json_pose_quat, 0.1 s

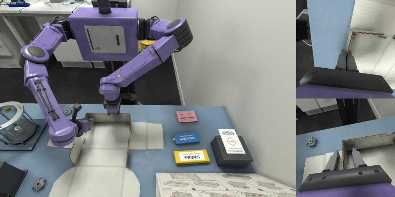R 472 -85 42, -71 1 -70, 1 100 0, 40. L 451 66 52, 0 0 -100, 100 -2 0, 7. Base. Camera 883 211 655, -68 2 -73, 1 100 2
{"right": {"position": [0.472, -0.085, 0.042], "rotation": [0.388, -0.003, -0.922, -0.002], "gripper": 0.040}, "left": {"position": [0.451, 0.066, 0.052], "rotation": [0.000, 0.714, 0.700, -0.001], "gripper": 0.007}, "base": [0.000, 0.000, 0.000]}

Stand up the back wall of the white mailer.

{"right": {"position": [0.504, -0.087, 0.070], "rotation": [0.329, 0.142, -0.934, -0.001]}, "left": {"position": [0.452, 0.067, 0.049], "rotation": [-0.002, 0.713, 0.701, -0.002], "gripper": 0.000}}
